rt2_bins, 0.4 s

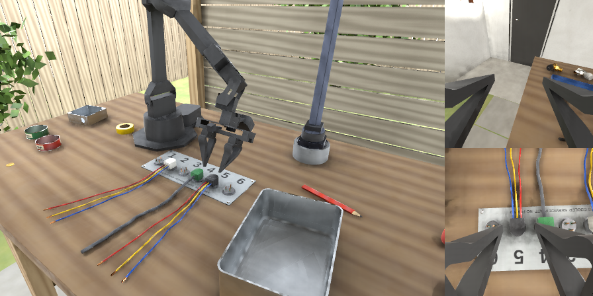R 243 -189 906, 47 -9 -88, -16 -99 2, 44. L 253 611 1021, 96 8 -29, 9 -99 4, 66. Camera 793 104 1273, -80 -39 -46, -43 90 -1

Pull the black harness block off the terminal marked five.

0 129 130 116 133 127 124 85 128 128 128 128 128 128 0
